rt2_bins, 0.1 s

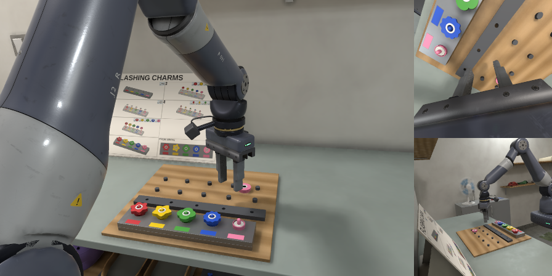R 531 -96 81, 0 0 -100, 60 80 0, 43. Base. Camera -50 -216 417, 90 26 -36, 26 -96 -5

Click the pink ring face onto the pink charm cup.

0 144 124 127 128 128 117 156 128 128 128
